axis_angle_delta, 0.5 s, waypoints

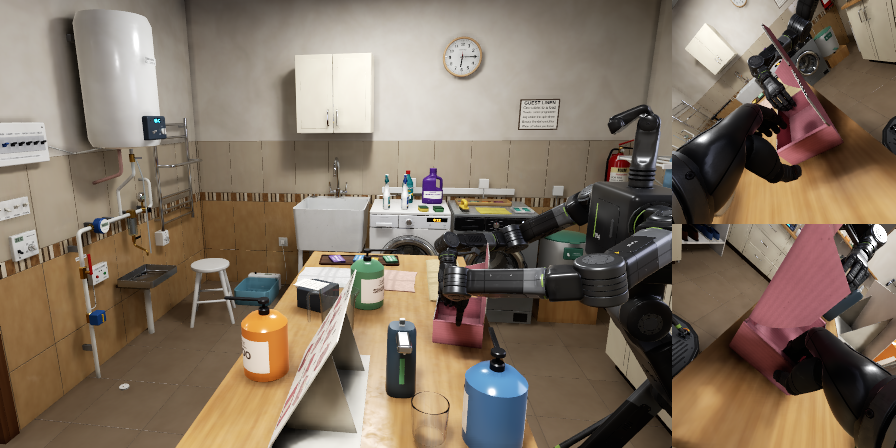R 484 -94 908, -1 14 -99, -5 99 14, 3, tips 17 38 124, 23 57 125, 4 55 125, -12 52 122, -27 53 108. L 502 170 993, -2 -34 -94, 7 94 -34, 64, tips 15 -7 125, 21 -87 126, 4 -86 125, -13 -87 122, -27 -89 109. Base. Camera 664 1408 1537, 15 -96 -23, -99 -15 -1

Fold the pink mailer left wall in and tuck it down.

right position: 0.1 -0.2 -0.1; rotation: 0.90 -0.25 0.35 0.2; gripper: 0.0; thumb: -0.1 3.1 -1.5; index: -0.3 -2.0 -0.9; middle: 0.1 -0.9 -0.5; ring: 0.0 -0.4 -0.2; little: 0.0 0.0 0.0
left position: 0.1 -0.3 0.0; rotation: 0.91 0.39 0.15 0.2; gripper: 6.5; thumb: 0.0 0.0 0.0; index: 0.0 0.0 0.0; middle: 0.0 0.0 0.0; ring: 0.0 -0.1 0.0; little: 0.0 -0.1 0.0
base: 1.9 -12.2 10.3
